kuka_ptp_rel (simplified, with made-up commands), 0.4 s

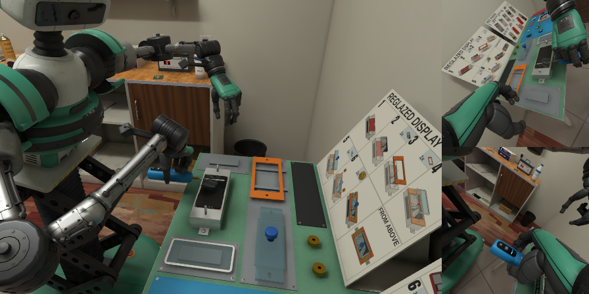R joints 62 45 -55 122 92 -77 -25, 362 -32 41, -15 0 -99, -6 100 1, 26, tips 15 26 123, 23 68 125, 6 68 124, -8 33 86, -21 39 94. L joints 90 74 -70 123 90 -61 3, 481 184 122, 1 -1 -100, -70 71 -1, 42, tips 15 -18 124, 24 -75 125, 6 -76 125, -10 -40 66, -21 -39 60. Torso joints 170. Base. Camera 595 -656 513, -12 85 -51, 99 15 1

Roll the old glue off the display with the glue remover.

R: PTP_REL {A1 0.10, A2 -0.41, A3 -0.18, A4 -0.10, A5 -0.27, A6 0.01, A7 0.29}
R: GRIP(11.3)
L: GRIP(42.7)
